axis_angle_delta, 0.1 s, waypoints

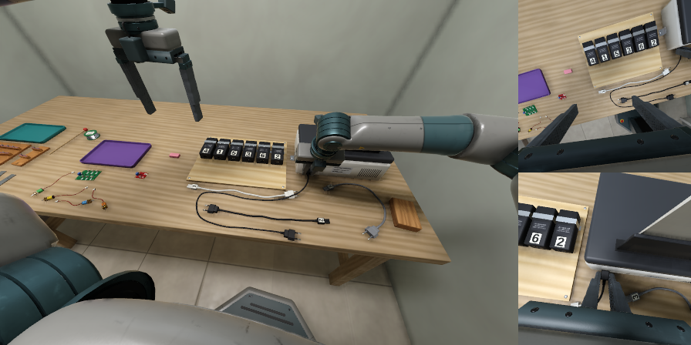R 595 -45 45, 37 5 -93, 13 -99 0, 18. L 477 340 292, 0 0 -100, 0 -100 0, 128. Camera 131 21 516, 65 17 -74, 25 -97 0

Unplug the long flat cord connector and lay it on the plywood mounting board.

right position: -0.5 -0.1 0.0; rotation: 0.20 0.96 0.19 0.5; gripper: 0.0
left position: 0.0 0.0 0.0; rotation: 0.75 -0.66 0.03 0.1
